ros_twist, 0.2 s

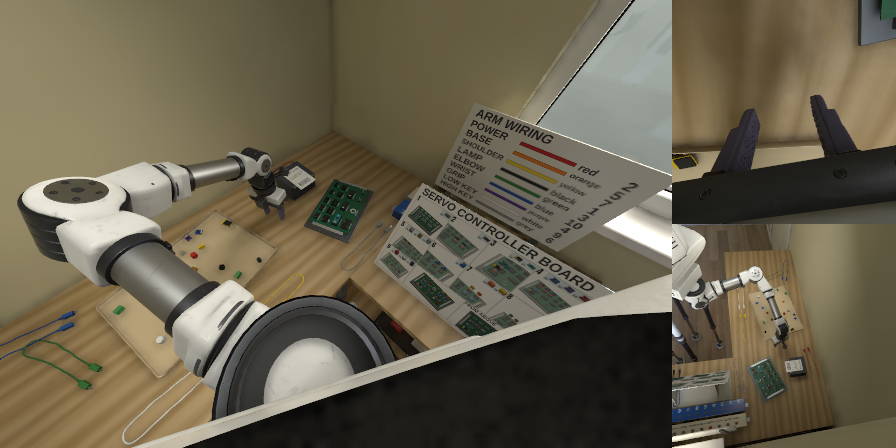R 758 64 71, 0 0 -100, -63 -78 0, 50. Base. Head -15 55. Camera 240 -19 689, 56 -15 -82, -26 -97 0

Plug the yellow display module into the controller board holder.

twist: {linear: {x: 0.075, y: 0.290, z: 0.001}, angular: {x: -0.01, y: -0.01, z: 0.02}}
gripper: {position: 0.050}
cmd_vel: {linear: {x: 0.000, y: 0.000}, angular: {z: 0.00}}
head: {pan: 0.00, tilt: 0.00}
